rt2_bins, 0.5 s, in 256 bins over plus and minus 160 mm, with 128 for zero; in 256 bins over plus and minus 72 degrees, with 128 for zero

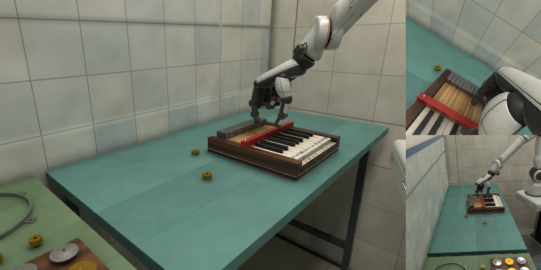R 521 -123 108, 3 13 -99, 94 -33 -1, 33, tips 21 29 176, 22 104 178, 9 62 104, -14 57 94, -31 57 83. Base. Camera 346 758 350, 39 -86 -31, -91 -41 -1

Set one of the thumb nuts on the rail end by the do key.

0 145 171 129 125 136 128 193 128 128 128 128 128 128 128 128 129 128 128 128 129 127 128 128 128 128
